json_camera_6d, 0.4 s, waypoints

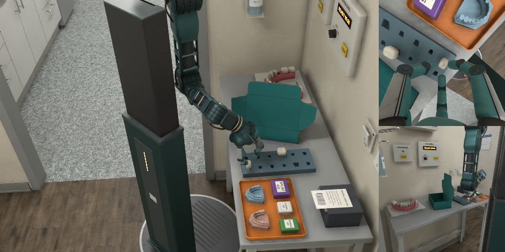R 214 113 1498, 24 74 62, -97 21 12, 30, tips 0 -23 153, 20 12 153, -20 12 153. Base. Camera 1135, -7 -77 -63
{"arm": {"position": [0.214, 0.113, 1.498], "rotation": [0.043, 0.634, -0.772, -0.969, 0.214, 0.122], "gripper": 0.030, "thumb": [0.000, -0.023, 0.153], "index": [0.020, 0.012, 0.153], "middle": [-0.020, 0.012, 0.153]}, "base": [0.000, 0.000, 0.000]}

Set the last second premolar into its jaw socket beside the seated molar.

{"arm": {"position": [0.216, 0.135, 1.516], "rotation": [0.042, 0.634, -0.772, -0.969, 0.214, 0.123], "gripper": 0.030, "thumb": [0.000, -0.023, 0.153], "index": [0.020, 0.012, 0.153], "middle": [-0.021, 0.011, 0.153]}, "base": [0.000, 0.000, 0.000]}
